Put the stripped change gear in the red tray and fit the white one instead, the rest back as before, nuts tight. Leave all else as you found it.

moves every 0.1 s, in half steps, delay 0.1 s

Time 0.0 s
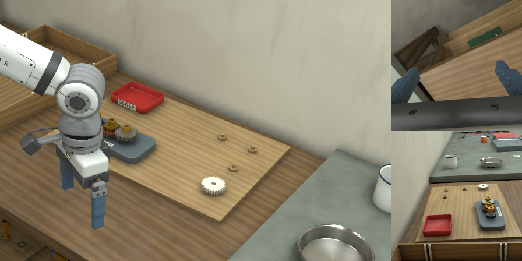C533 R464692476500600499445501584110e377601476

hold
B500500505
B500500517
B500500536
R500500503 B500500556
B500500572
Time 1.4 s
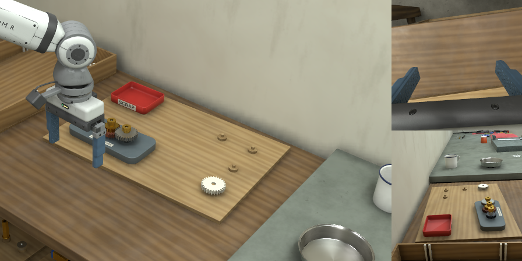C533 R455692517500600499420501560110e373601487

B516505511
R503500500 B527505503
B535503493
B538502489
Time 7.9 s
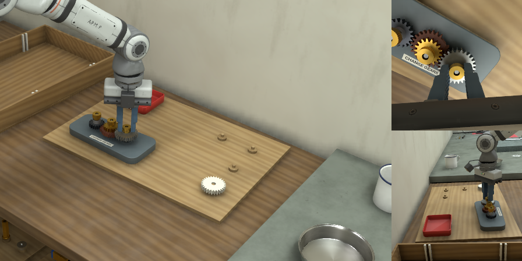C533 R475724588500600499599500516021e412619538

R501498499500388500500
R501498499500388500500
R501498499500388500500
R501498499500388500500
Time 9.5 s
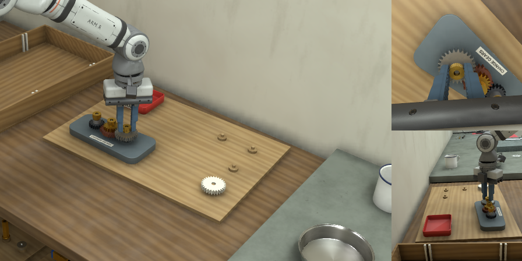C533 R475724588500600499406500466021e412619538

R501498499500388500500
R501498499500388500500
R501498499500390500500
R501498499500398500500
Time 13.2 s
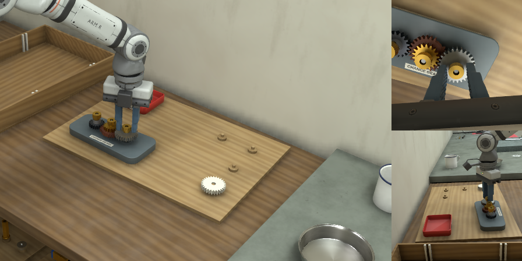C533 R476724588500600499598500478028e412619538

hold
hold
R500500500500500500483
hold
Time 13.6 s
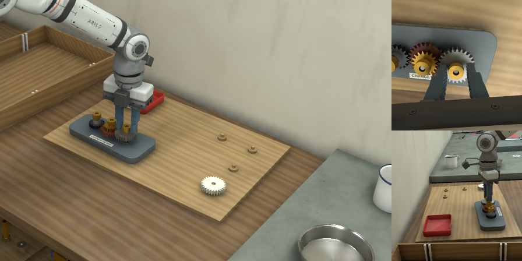C533 R476724588500600500593500464028e412619538

hold
hold
R500500500500494500500
R500500500500464500500
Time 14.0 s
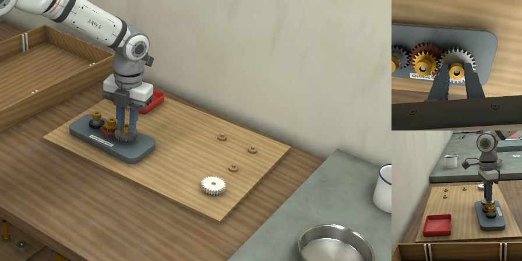C533 R475724588500600500593500464021e412619538

R500498500500432500500
R500498500500408500500
R500498500500394500500
R500498500500390500500
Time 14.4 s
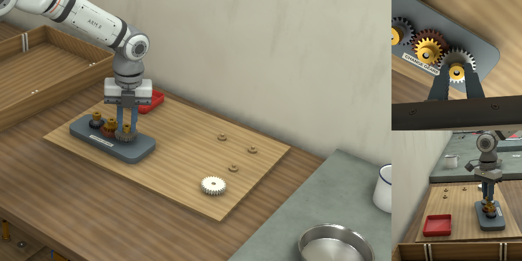C533 R475724588500600499596500528021e412619538

R500498500500390500500
R500498500500390500500
R500498500500390500500
R500498500500388500500
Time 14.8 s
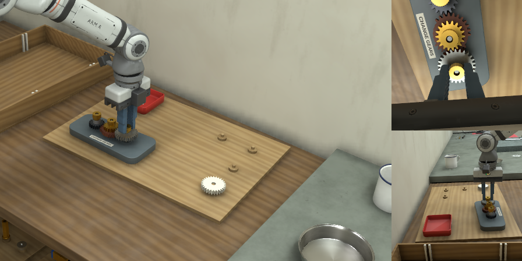C533 R476724588500600499553500585021e412619538

R500498500500388500500
R500498500500390500500
R500498500500390500500
R500498500500388500500
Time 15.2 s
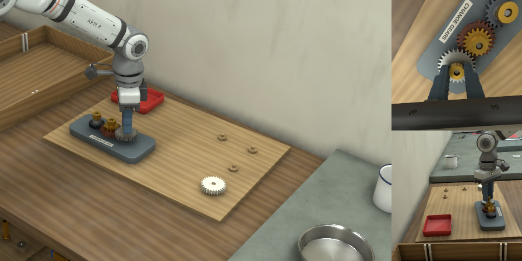C533 R476724588501600499464501593021e412619538

R500498500500388500500
R500498500500390500500
R500500500500390500500
R501500499500390500500
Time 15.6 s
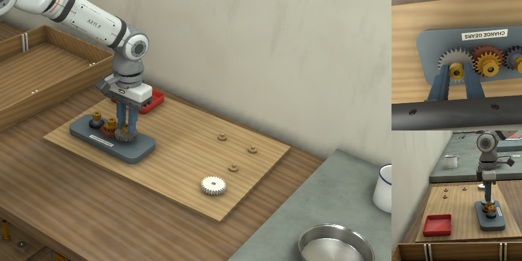C533 R475724588501600500411501545021e412619538

R501498499499390501500
R501498499500388500500
R501498499500388500500
R501498499500390500500
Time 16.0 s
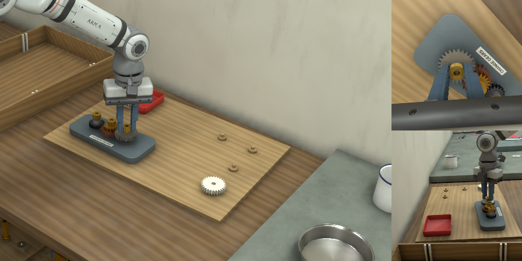C533 R475724588500600500407500464021e412619538

R501498499500390500500
R501498499500388500500
R501498499500390500500
R501500499500400500500
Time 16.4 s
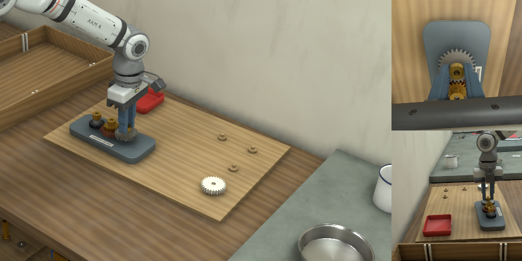C533 R475724588500600499472499404021e412619538

R501500499500416500510
R501500499500450500507
hold
R500500500500498500500
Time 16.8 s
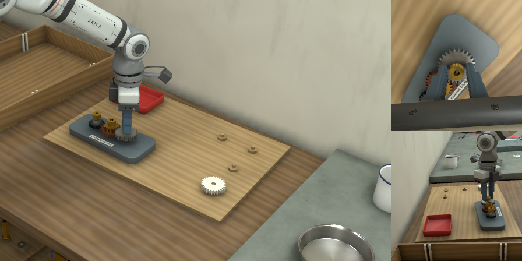C533 R476724588500600499512499401028e412619538

hold
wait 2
R500498500500534500500
R500498500500572500500
R500500500500594500500
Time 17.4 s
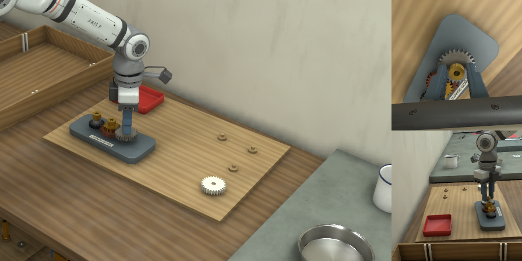C533 R476724588500600499503499400028e412619538

R499500499500606500500
R499500499500610500500
R500498500500610500500
R500500500500610500500
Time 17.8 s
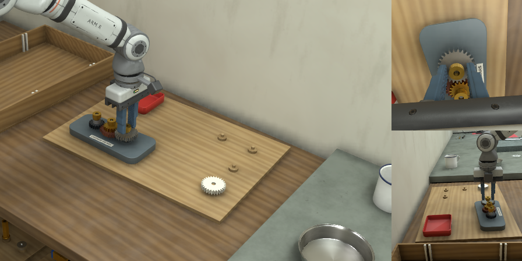C533 R475724588500600500433500426028e412619538

R500500500500612500500
R500500500500612500500
R500498500499610501500
R500500500499610501500
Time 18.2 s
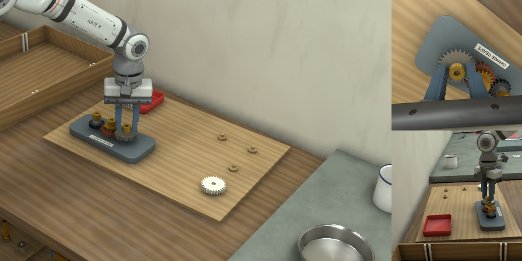C533 R476724588500600500400500500028e412619538

R500500500500610500500
R500500500499610499500
R499498499500610500500
R500500500500612500500
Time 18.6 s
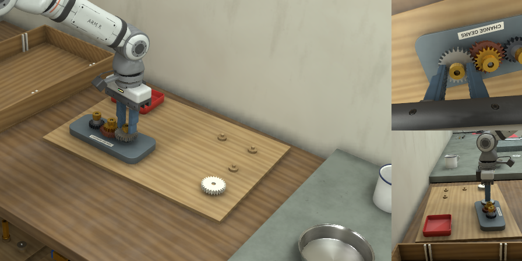C533 R476724588500600499432501573028e412619538

R501500499500612500500
R500500500500610500500
R500498500500610500500
R500498500500610500500
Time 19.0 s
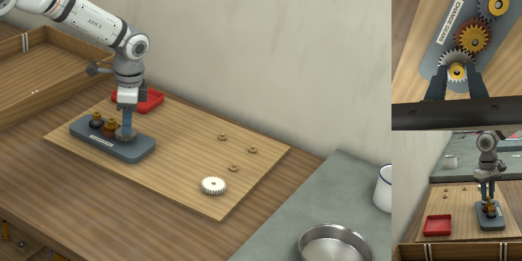C533 R476724588500600499508501600028e412619538

R500500500500612500500
R500500500500612500500
R500500500500610500500
R500498500499610499500
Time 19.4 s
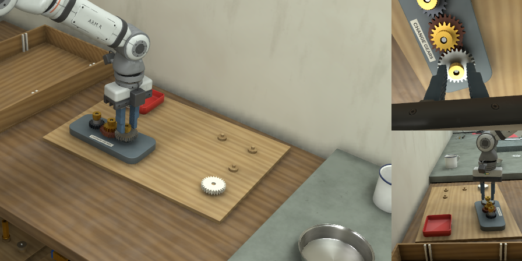C533 R476724588500600499580500561028e412619538

R500500500499608499500
R500500500500600500500
R499500499500584500500
R499498499500550500500
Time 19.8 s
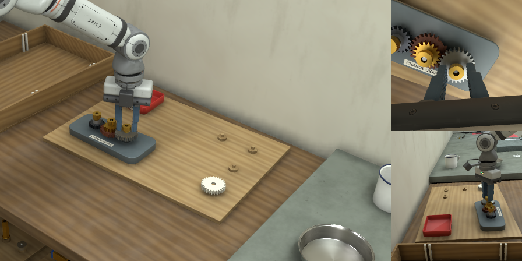C533 R476724588500600499599500486028e412619538

hold
R500500500
R500500500500500500483
R500500500
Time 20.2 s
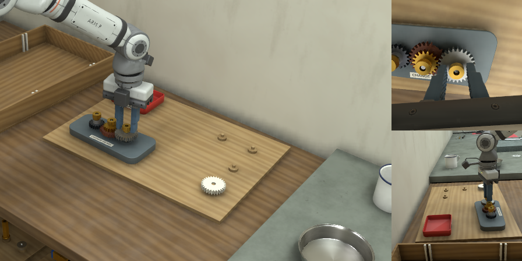C533 R476724588500600499593500464028e412619538

hold
hold
hold
hold
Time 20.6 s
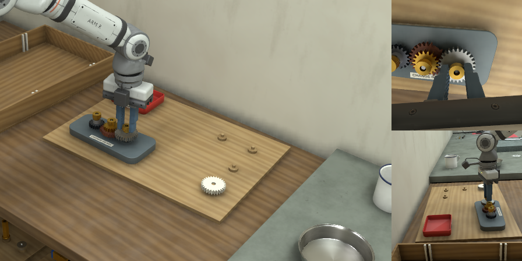C533 R475724588500600499593500464021e412619538

R500500500500494500500
R500500500500466500500
R500500500500432500500
R500500500500408500500
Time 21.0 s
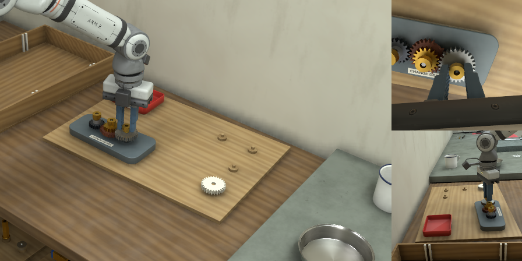C533 R475723588500600499598500481021e412619538

R500500500500394500500
R500500500500390500500
R500500500501390501500
R500500500501390501500
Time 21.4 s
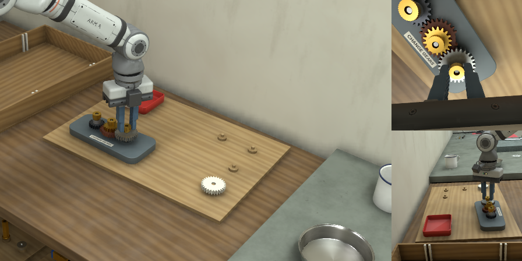C533 R476723588500600499583500556021e412619538

R500500500500388500500
R500500500500388500500
R500500500500390500500
R500500500500390500500
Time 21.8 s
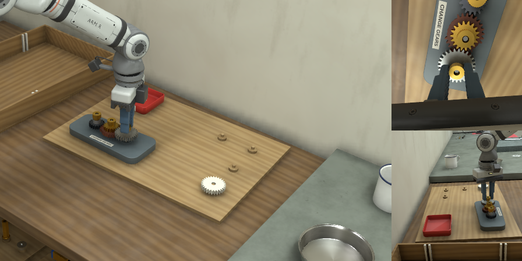C533 R476723588500600499514501599021e412619538

R500500500500388500500
R500500500500390500500
R500500500500390500500
R500500500500388500500
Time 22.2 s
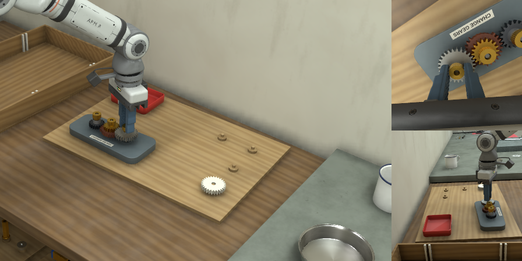C533 R476723588501600499437501578021e412619538

R500500500500388500500
R500500500500390500500
R501500499500390500500
R501500499500390500500
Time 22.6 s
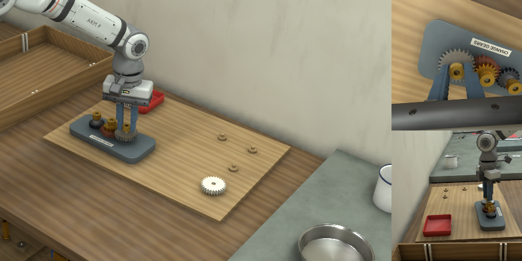C533 R475723588500600500400501506021e412619538

R501500499500388500500
R501500499500388500500
R501500499500390500500
R501500499500390500500
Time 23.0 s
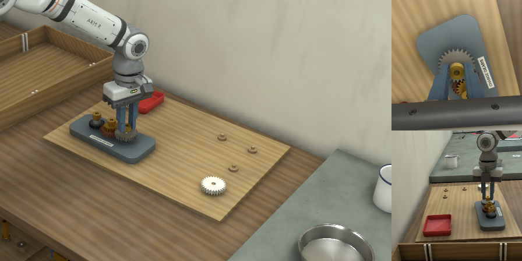C533 R475723588500600500429500430021e412619538

R501500499500390500500
R501500499500400500500
R501500499500416500510
R501500499500450500506
